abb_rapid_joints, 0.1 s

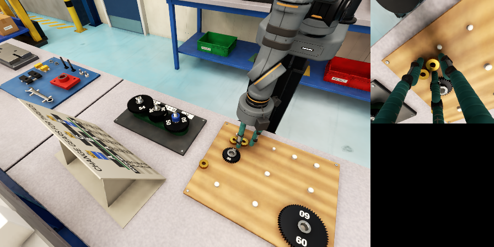R joints -41 50 51 120 -3 10 -25, 493 53 849, 0 0 -100, -24 97 0, 42. Torso joints 840. Base. Camera 947 140 1436, -52 -41 -75, -58 81 -5
MoveAbsJ [-41.1,50.2,51.4,119.7,-3.2,10.0,-24.7], vmax, fine, tool0;
g_MoveTo 41.8;
Set_torso [839.9];
Set_base [0.0,0.0,0.0];

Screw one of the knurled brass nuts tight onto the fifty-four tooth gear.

g_MoveTo 21.8;
